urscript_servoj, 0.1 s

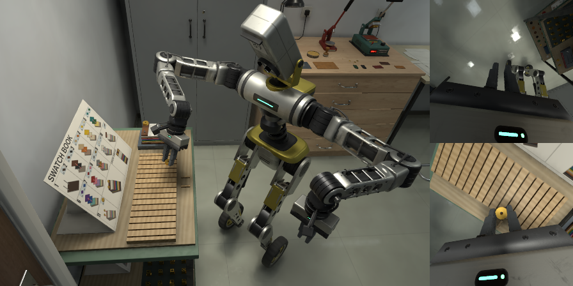R joints 106 41 -104 109 -98 74 -114, 484 -141 133, 34 3 -94, 8 -100 0, 23. L joints 113 72 -102 97 98 -99 25, 419 400 179, 0 0 -100, 1 -100 0, 14. Torso joints 397. Base. Camera 958 520 915, -56 -51 -65, -70 71 5
servoj([1.8483, 0.7093, -1.8153, 1.9067, -1.7131, 1.2866, -1.9932]) # right
rq_move(201) # right
servoj([1.9687, 1.2612, -1.7791, 1.6887, 1.7124, -1.7272, 0.4318]) # left
rq_move(223) # left
set_torso([0.397])
set_base([0.000, 0.000, 0.0000])

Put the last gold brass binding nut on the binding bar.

servoj([1.8716, 0.9102, -1.8405, 2.0047, -1.7184, 1.2827, -2.0976]) # right
rq_move(215) # right
servoj([1.9699, 1.2608, -1.7786, 1.6891, 1.7120, -1.7289, 0.4326]) # left
set_base([0.000, 0.000, -0.0001])
